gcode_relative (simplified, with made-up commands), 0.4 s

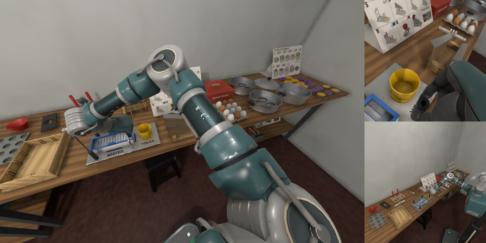R 599 -50 179, 34 -2 -94, -1 -100 1, 6, tips 15 31 124, 16 59 126, 7 45 63, -10 43 56, -22 42 51. Base. Head -35 45. Camera 121 -49 625, 58 -40 -71, -57 -82 0

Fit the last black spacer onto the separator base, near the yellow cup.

G91 G1 X2.3 Y8.5 Z-10.8 A0.7 B-0.3 C-0.5 S0.0
